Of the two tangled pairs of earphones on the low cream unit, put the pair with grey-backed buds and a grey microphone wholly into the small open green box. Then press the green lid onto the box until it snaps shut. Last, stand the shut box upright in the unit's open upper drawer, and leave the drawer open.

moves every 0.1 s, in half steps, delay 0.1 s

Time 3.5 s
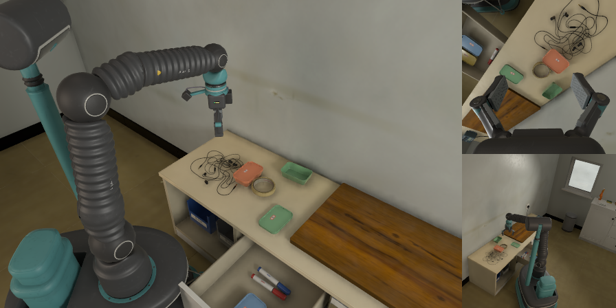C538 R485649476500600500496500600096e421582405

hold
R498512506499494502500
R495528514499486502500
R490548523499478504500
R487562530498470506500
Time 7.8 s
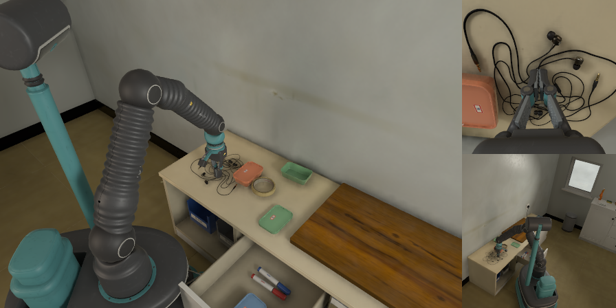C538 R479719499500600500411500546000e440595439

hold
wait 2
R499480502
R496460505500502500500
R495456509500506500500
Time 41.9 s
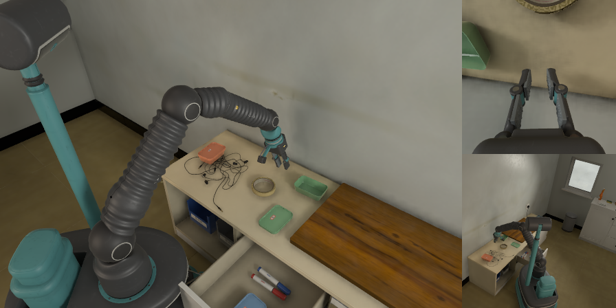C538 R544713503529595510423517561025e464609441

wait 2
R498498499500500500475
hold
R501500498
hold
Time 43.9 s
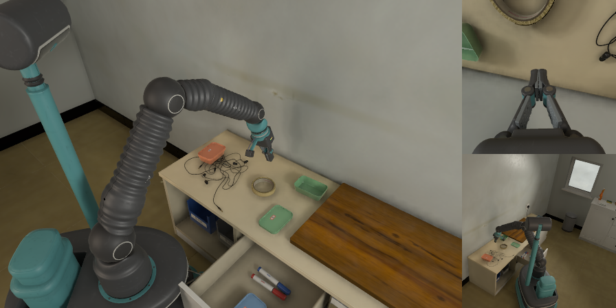C538 R528704505529595513417518552000e454600437

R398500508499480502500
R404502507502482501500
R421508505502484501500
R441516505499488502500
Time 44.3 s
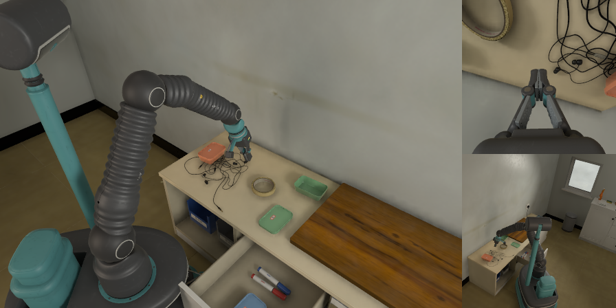C538 R507704506527595517410518540000e443594434

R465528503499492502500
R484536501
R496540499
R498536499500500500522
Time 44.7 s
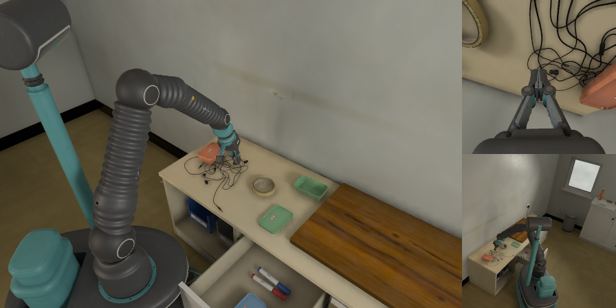C538 R498710507525595518408518534000e441594435

R500522500
hold
R500500500
hold
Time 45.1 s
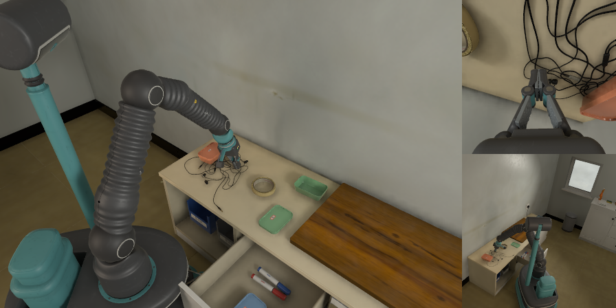C538 R498715507525595518408518534000e442595437

hold
R500494500
R491472498
R484452498499502502518
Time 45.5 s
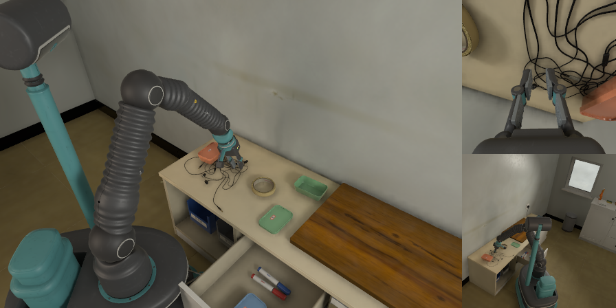C538 R498714507525595518408518534022e442595437

R482454504495512509500
R483472515492524517500
R483484522490530520500
R484488528489530521500
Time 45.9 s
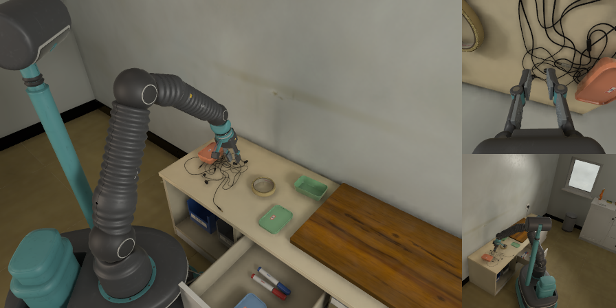C538 R495706508521597514410513542030e439593435

R484488531489530521500
R482488529489530521500
R482486529490530520500
R484488528490528520500
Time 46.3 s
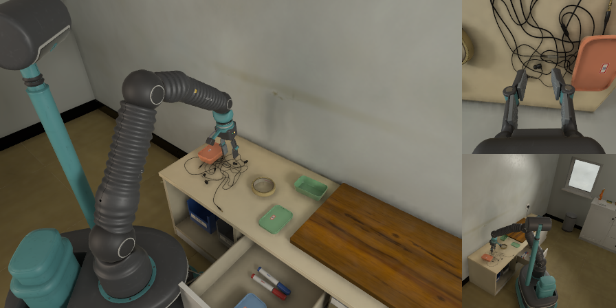C538 R491703514507600502420505560040e442597442

R487492523491524515500
R489494517494516511500
R494496511498508506500
hold
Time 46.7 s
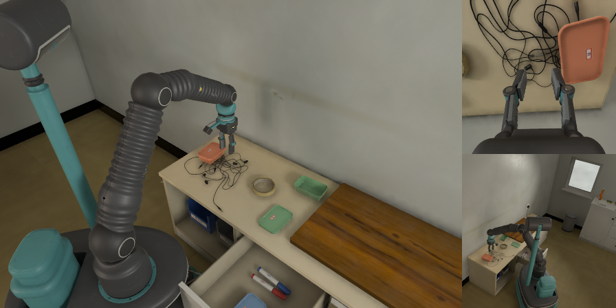C538 R488701519496600496432501573040e445602447

hold
R500500497500500500500
R504500495
R524500485
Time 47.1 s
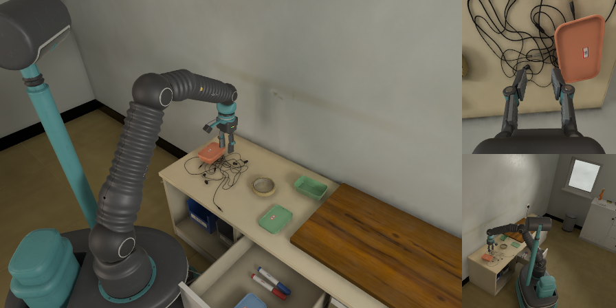C538 R488701519495600495432500574040e445602448

R548500474
R572500462
R587498453
R593498448
